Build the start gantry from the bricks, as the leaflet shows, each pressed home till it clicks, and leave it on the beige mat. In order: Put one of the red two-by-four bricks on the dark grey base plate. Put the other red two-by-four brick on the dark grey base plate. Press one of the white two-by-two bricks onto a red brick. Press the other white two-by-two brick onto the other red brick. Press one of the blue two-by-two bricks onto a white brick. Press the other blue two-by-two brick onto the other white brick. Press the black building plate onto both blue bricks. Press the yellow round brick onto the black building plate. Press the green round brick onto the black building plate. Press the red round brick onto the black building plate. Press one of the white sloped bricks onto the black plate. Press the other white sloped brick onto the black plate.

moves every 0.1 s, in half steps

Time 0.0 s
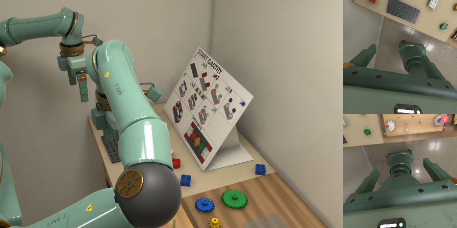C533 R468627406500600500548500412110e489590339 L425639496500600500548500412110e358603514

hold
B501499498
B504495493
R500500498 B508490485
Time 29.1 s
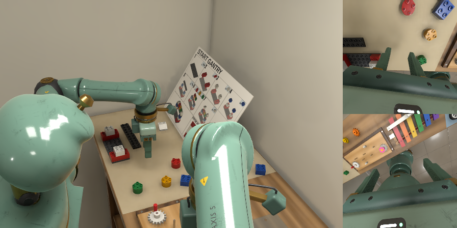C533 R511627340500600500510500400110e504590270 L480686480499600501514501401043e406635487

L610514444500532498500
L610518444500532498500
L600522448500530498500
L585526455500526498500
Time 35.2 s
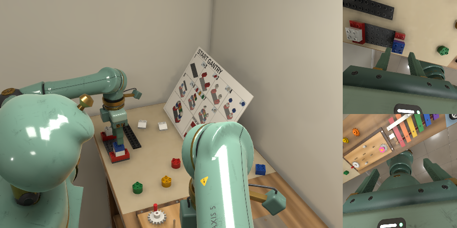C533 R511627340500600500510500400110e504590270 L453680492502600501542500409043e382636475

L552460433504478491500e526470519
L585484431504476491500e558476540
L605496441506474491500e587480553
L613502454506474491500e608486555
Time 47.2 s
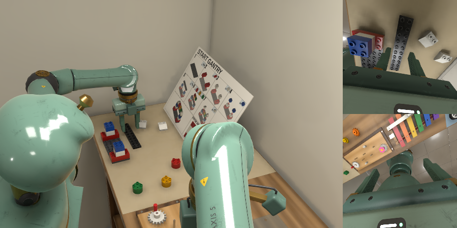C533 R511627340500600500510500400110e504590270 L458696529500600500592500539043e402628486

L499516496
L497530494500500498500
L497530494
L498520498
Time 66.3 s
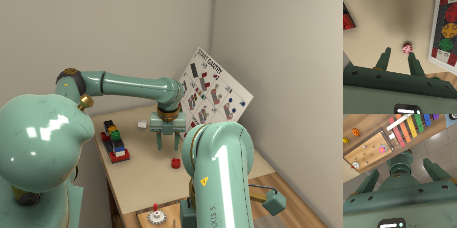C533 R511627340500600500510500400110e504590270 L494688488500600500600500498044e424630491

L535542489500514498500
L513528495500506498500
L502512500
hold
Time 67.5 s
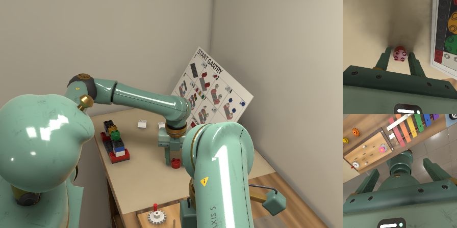C533 R511627340500600500510500400110e504590270 L501702486500600500599500488035e430633491

L500500500500500500465
L498500500
L498488500
L496466501
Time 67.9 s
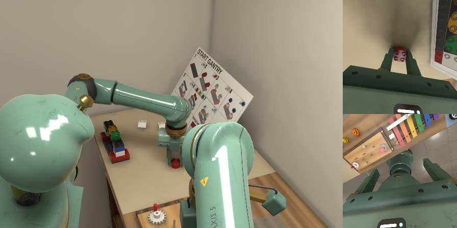C533 R511627340500600500510500400110e504590270 L501701486500600500599500488030e430633491

L480442510500496500500
L452428525500490500500
L428428538500484500500
L411438546500480500500e414468486
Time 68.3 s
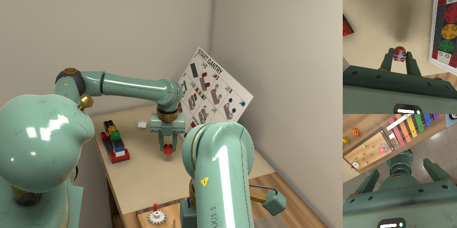C533 R511627340500600500510500400110e504590270 L492688491501600501600499495030e420627490

L402448549498476502500e406474479
L396458552498474502500
L394464555498476502500
L393468557500476500500
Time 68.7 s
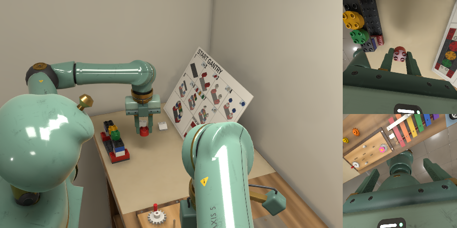C533 R511627340500600500510500400110e504590270 L471678502500600500599500512030e401621485

L392474555500476500500e425484461
L392480555500476502500e434492462
L402492551500478502500
L418512542500478502500
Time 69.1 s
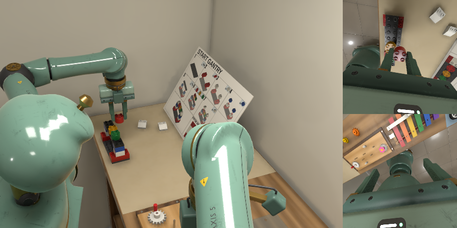C533 R511627340500600500510500400110e504590270 L449674514500600500596499529030e387618477

L444530529500482500500
L476538515500488500500e489518496
L494532503
L500516500
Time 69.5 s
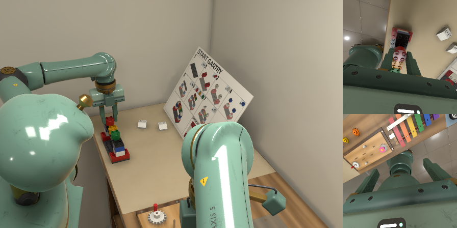C533 R511627340500600500510500400110e504590270 L442681518500600500592500538030e383621476

hold
hold
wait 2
L503502493
L504504489
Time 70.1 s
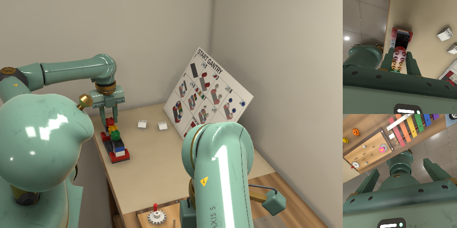C533 R511627340500600500510500400110e504590270 L442682517500600500593500538030e383621476

L503504493500500502500
L502504498
L500506500
L500508498
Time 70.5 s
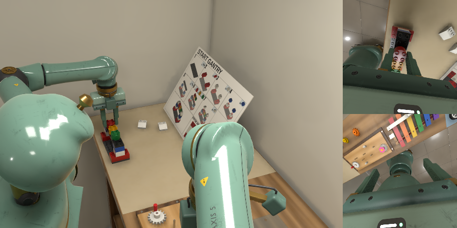C533 R511627340500600500510500400110e504590270 L443683516499600500593501538030e384621476

L500516498
L500526500
L500524500
L500522500500500500500
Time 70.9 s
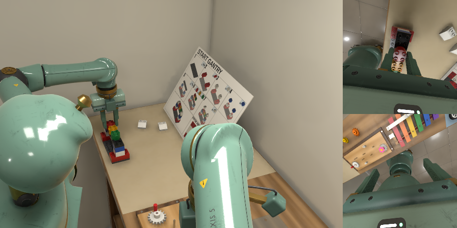C533 R511627339500600500510500400110e504590270 L443684516500600501593500538030e384621476

L500512500
L500504500
L500502500
hold
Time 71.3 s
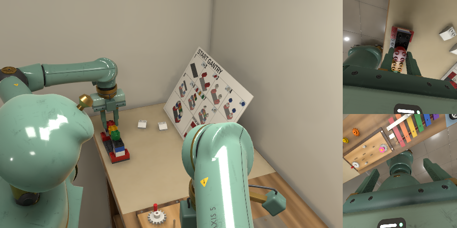C533 R511627340500600500510500400110e504590270 L443684516500600501593500538030e384621476

hold
L500502500500500500513
hold
hold
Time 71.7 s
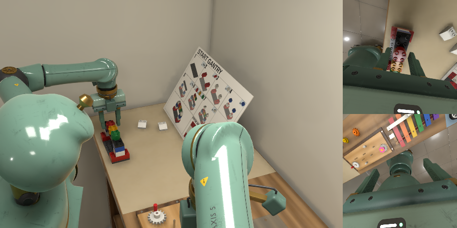C533 R511627340500600500510500400110e504590270 L443685516500600501593500538043e384621476

hold
L498494498e498504498
L498476498e498500498
L503458504500502500500
L521448525500510500500
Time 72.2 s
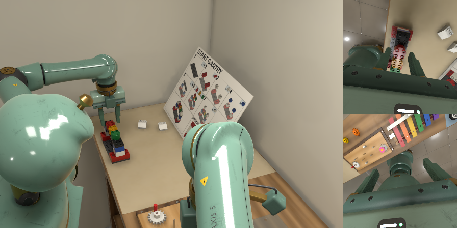C533 R511627340500600500510500400110e504589270 L443680517500600501593500537043e384620476

L544454549500520500500
L562488568500528500500
L572522576500534500500e589538550
L572546576500538500500
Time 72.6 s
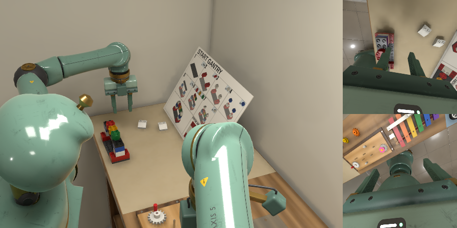C533 R511627340500600500510500400110e504590270 L455677529500600500598500519043e398623484

L567556573502538500500
L557562562504534499500
L547564552504530499500
L529556533502522500500
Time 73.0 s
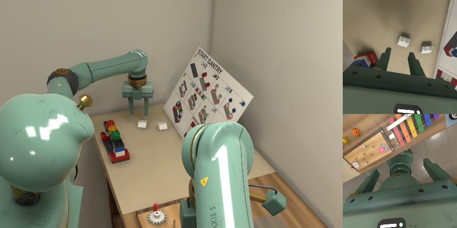C533 R511627340500600500510500400110e504590270 L467690543500600499600500494043e418629490

L514542518502514500500
L503522507
hold
L498500500
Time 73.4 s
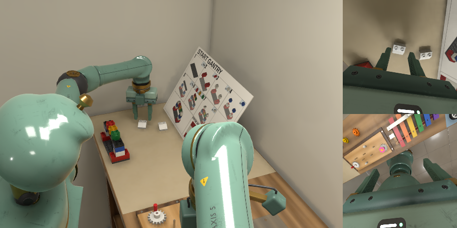C533 R511627340500600500510500400110e504590270 L469695545500600500599500488043e422630491

hold
hold
L496504499
L495512495
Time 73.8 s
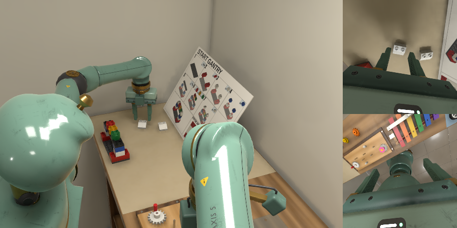C533 R511627340500600500510500400110e504590270 L468696545500600500599500488043e422630491

L495522497
L498528498
L500524500
L500516500502500500460
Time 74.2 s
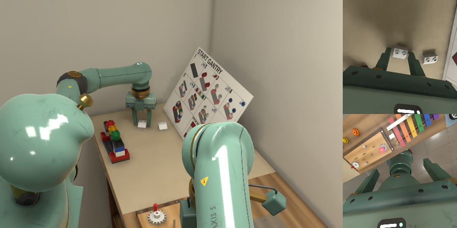C533 R511627340500600500510500400110e504590270 L468701545500600500599500488043e422631491

L500508500502500500460
L498502498500500500460
hold
L498498500
L498482500
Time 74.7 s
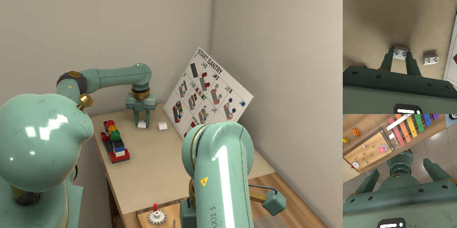C533 R511627340500600500510500400110e504590270 L468702544500600500599500488030e422631491

L498466498500504500500
L495456497500522500500
L493454495500544500500
L488456490500564500500
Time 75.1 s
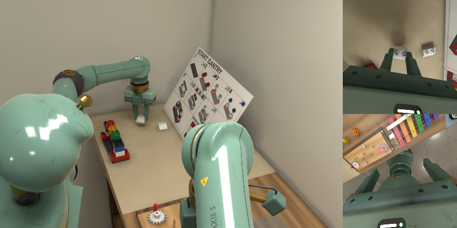C533 R511627340500600500510500400110e504590270 L467694544500600500596500472030e419629490

L479460486500576500500
L474462483500580500500e462500493
L470466481500580500500
L468472480500580500500
